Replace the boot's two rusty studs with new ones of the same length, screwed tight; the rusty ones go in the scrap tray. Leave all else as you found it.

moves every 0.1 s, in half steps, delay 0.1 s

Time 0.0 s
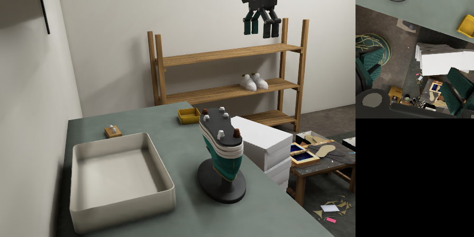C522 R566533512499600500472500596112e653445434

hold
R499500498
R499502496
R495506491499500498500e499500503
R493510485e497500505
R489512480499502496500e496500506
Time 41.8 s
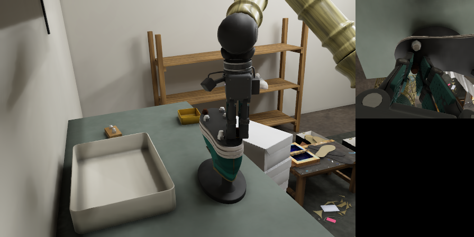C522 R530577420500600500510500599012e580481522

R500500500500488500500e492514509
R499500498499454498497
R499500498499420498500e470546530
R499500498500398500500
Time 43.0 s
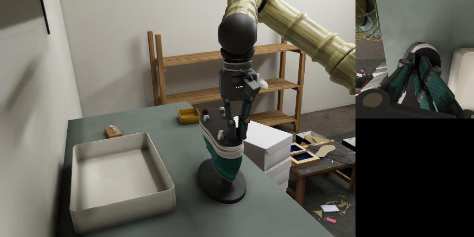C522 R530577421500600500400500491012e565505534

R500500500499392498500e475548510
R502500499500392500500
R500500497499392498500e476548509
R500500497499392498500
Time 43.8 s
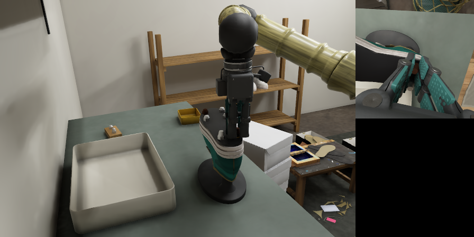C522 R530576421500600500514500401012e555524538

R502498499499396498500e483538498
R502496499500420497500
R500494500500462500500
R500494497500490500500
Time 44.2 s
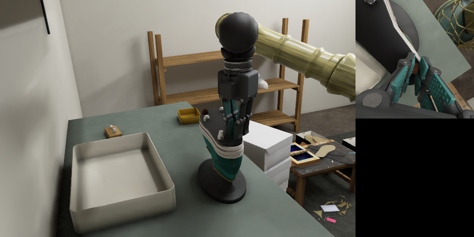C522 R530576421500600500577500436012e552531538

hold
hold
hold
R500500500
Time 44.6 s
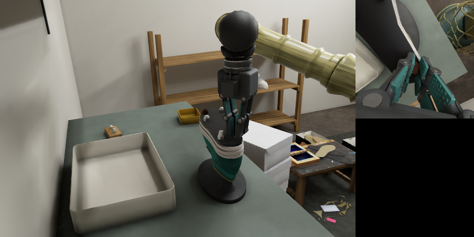C522 R530575420500600500580500439012e552531538

R500490500
R500470500e502490496
R499450506e507484499
R499438514e516478507
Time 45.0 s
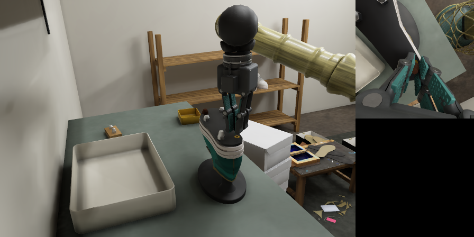C522 R530571421500600500579500439012e552530538

R492446543e531488529
R483474584e550516560
R478494614500504500500e565536581
R476500621500510500500e572536581
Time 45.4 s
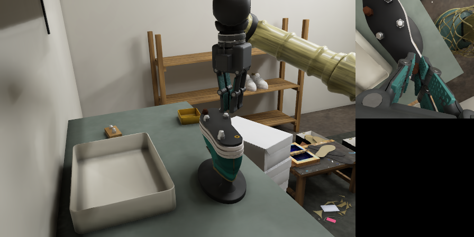C522 R528563434500600500579500439012e559529544

R476500618502522499500e574530574
R478502614503542500500e574530568
R478510614501556502500
R476522616501560502500
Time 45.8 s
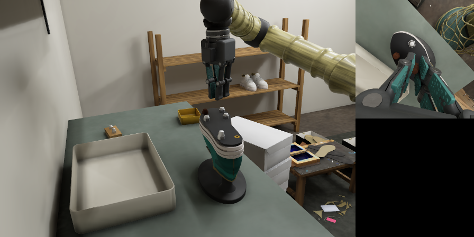C522 R523563460500600499563500422012e575537561

R478530614502560499500
R478536609503560500500e567540546
R478540609503560500500e566540542
R478544609501558502500e562538534
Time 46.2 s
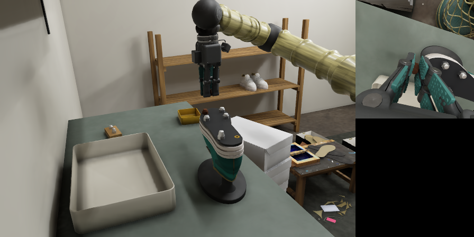C522 R519570485500600499523499403012e592544572

R478544609501558502500e558538530
R478542609503560500500
R477542610503560500500
R478542609501560502500
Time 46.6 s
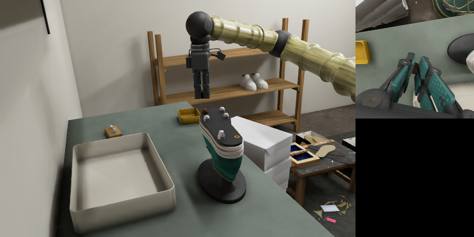C522 R515579509500600499479500402012e605552579

R478542609501560502500
R477542607503558500500
R475542608503560500500e533526512
R475542608501560502500e529526510
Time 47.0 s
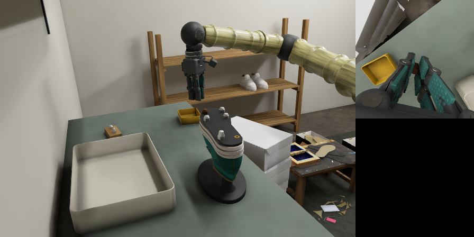C522 R510589533501600499439500421012e615557582

R477542610501560502500e525522508
R477542610503560500500
R478540599503558500500
R480540586504558502500
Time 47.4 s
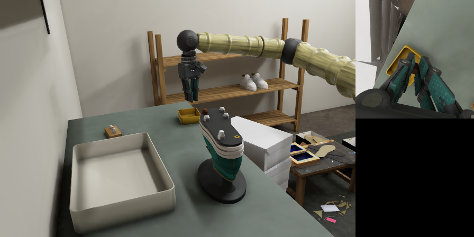C522 R506598557501600499411500455012e621562584

R487540563504550502500
R491540533501532502500
R495530512501516502500
hold
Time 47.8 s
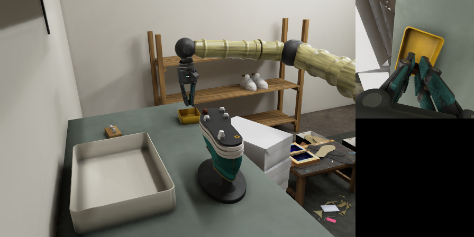C522 R504607570500600499401500484012e622563584

hold
R501496494
hold
hold
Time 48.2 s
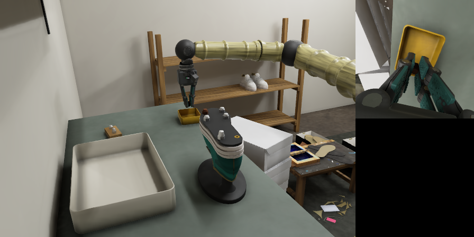C522 R504608570500600500401500485012e622564584

hold
R499498496
R500498497
hold
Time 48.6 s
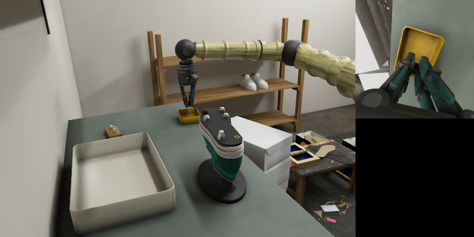C522 R504607569500600500401500485012e622564584

hold
hold
R496514501
R493528504
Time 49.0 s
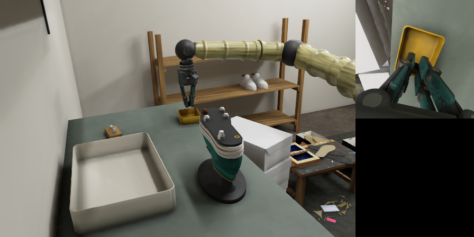C522 R504608569500600500401500485012e622564584

R494536505
R495538504
R500536503
R500530500
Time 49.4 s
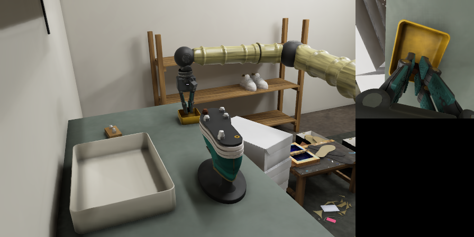C522 R502616571500600500401500485012e621565584

R500520500
R499512498500500500509
R500506497
hold
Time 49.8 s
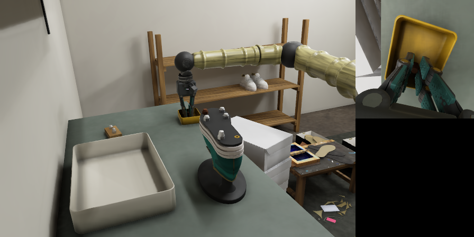C522 R502621571500600499401500485021e621565584

hold
hold
hold
hold
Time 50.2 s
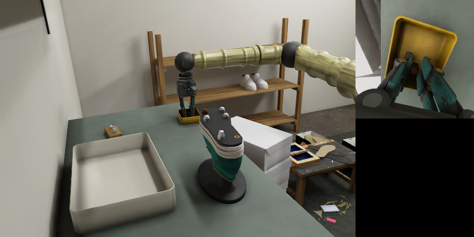C522 R502621571500600500401500485021e622566584

hold
R501500502
hold
hold
hold
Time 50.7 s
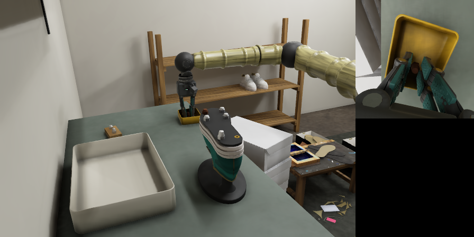C522 R502621571500600500401500485021e622566584

R499478498
R496456495e494500499
R480442485500496500500
R458444475502492499515
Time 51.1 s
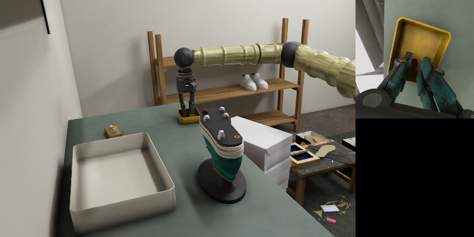C522 R502615571500600499401500485021e621565584

R426458457502490499500
R402480441500488500500
R391492434501486502500
R390494435501486502500
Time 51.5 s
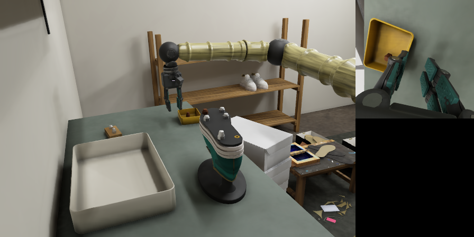C522 R484608562500600499403500477036e605561580

R392496439501486502500e390490448
R392498439501486502500e393492443
R392500441501486502500e397494438
R392498444501486502500e395492429
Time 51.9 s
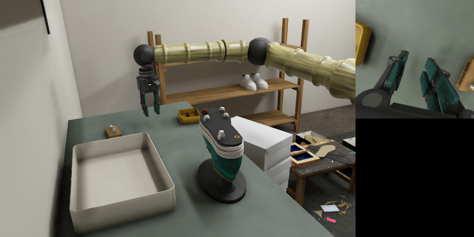C522 R460607549501600500406501466036e581557569

R393500443500486500500e399496422
R395498442500486503500e401498418
R407498447500488503500e417498421
R426502457501488502500e431502430
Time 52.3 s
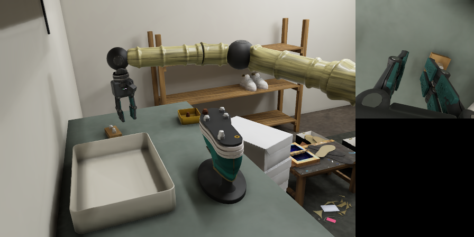C522 R437606537501600499410501457036e558556552

R449510472501488502500
R470518483501492502500
R488514495501496502500
hold
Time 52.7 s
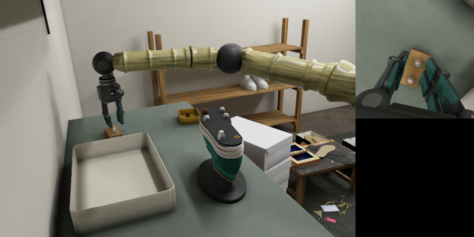C522 R427609532501600500413501451036e546557540

hold
hold
R496506498500506503489
R492514496500510503500
